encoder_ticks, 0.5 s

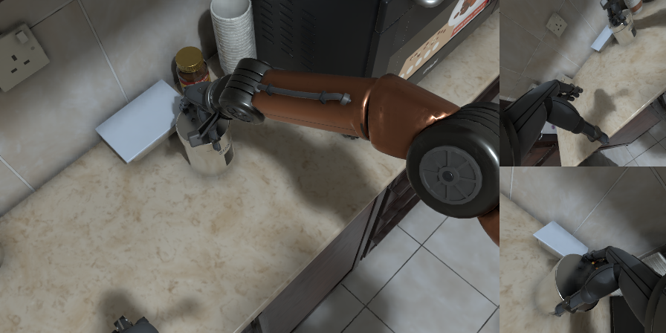R joints 2 75 5 43 -43 24 35, 752 -133 118, 9 16 -98, 99 -15 6, 81, tips 13 -15 101, 18 90 104, 4 90 104, -11 87 103. L joints -13 19 -7 128 -102 18 96, 462 147 235, 0 0 -100, -100 0 0, 81, tips 13 10 103, 18 -89 104, 3 -89 105, -11 -90 102. Torso joints 205. Camera 302 100 825, 40 -29 -87, -69 -72 -8
2075,2898,2107,2542,1563,2319,2444,81,13,-15,101,18,90,104,4,90,104,-11,87,103,1901,2262,1968,3510,892,2256,3145,81,13,10,103,18,-89,104,3,-89,105,-11,-90,102,205

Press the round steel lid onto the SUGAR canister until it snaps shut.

2079,2921,2108,2522,1564,2317,2437,78,12,-3,105,17,80,107,3,87,105,-10,85,103,1901,2264,1968,3506,897,2256,3140,81,13,10,103,18,-89,104,3,-89,105,-11,-90,102,205
